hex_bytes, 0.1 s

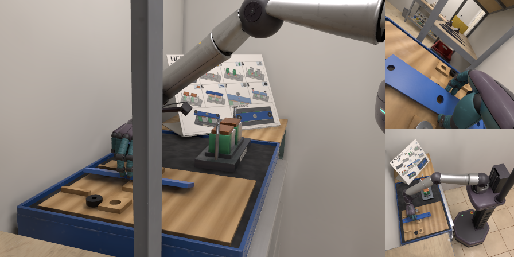R -135 323 836, -10 95 -29, -30 -31 -90, 46, tips 15 15 124, 23 75 125, 6 76 125, -10 40 62, -21 39 56. Base. Camera 357, 1 25 97, 100 -3 0

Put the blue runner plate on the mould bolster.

80981C8048B37EE7FCC078008008008008008008008008008017FF7EC800800800800800800
